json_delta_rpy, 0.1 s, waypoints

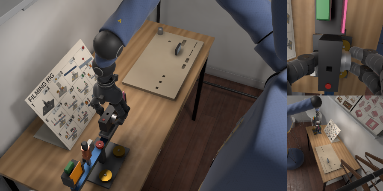R 605 80 211, -1 0 -100, -96 -29 1, 46, tips 0 -35 176, 15 34 178, -15 34 177. Base. Camera 21 590 1156, 43 -52 -73, -77 -64 0

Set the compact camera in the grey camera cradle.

{"arm": {"position": {"x": -0.8, "y": -0.1, "z": -8.1}, "rotation": {"roll": 0.3, "pitch": -0.2, "yaw": -0.1}, "grip": 0.21, "thumb": {"thumb_x": 0.0, "thumb_y": 18.6, "thumb_z": -6.0}, "index": {"index_x": 0.0, "index_y": -15.5, "index_z": -3.8}, "middle": {"middle_x": 0.0, "middle_y": -15.5, "middle_z": -3.8}}, "base": {"forward": -0.1, "left": 0.1, "turn_left": 0.0}}
